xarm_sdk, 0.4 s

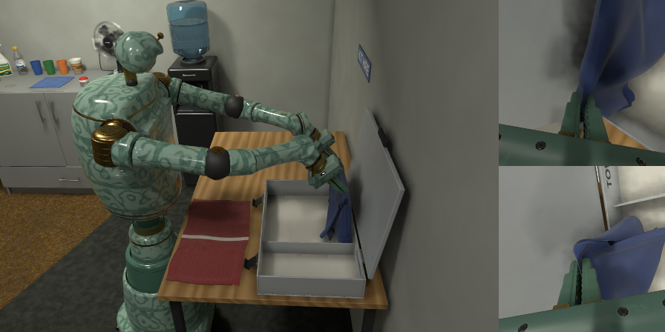R 743 -118 235, 68 -3 -74, -74 0 -68, 4. L 738 78 232, 68 -3 -73, -73 0 -68, 7. Base. Camera 561 -1223 997, -10 85 -52, 100 9 -5
right.set_servo_cartesian([743.0, -117.9, 235.3, -137.3, -1.2, -91.3])
right.set_gripper_position(31)
left.set_servo_cartesian([737.5, 77.7, 231.6, -137.1, -1.3, -90.9])
left.set_gripper_position(51)
base.move(0.0, 0.0, 0.0)

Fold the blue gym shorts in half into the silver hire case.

right.set_servo_cartesian([738.8, -117.6, 219.9, -138.1, -1.4, -91.3])
right.set_gripper_position(44)
left.set_servo_cartesian([733.4, 76.7, 216.2, -137.8, -1.4, -90.8])
left.set_gripper_position(35)
base.move(-0.1, -0.2, 0.0)
